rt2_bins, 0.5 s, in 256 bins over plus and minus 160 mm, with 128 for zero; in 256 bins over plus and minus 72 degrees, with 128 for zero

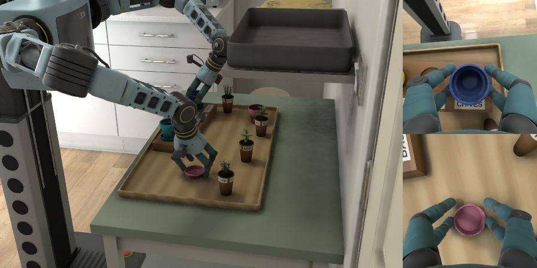R 489 -112 32, 10 36 -93, 97 -26 0, 44, tips 19 -30 131, 19 30 131, -19 35 132, -19 -35 132. L 390 276 74, -50 4 -86, 9 100 -1, 45, tips 19 31 130, 19 -30 131, -19 -31 130, -19 31 130. Base. Camera 768 -1251 712, -20 87 -45, 98 22 -2

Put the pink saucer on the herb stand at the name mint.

0 128 128 128 128 128 128 189 128 132 128 128 123 126 128 122 126 128 134 126 128 128 151 129 128 119 114 129 129 129 128 127 129 128 127 129 128 129 129 128 128 128
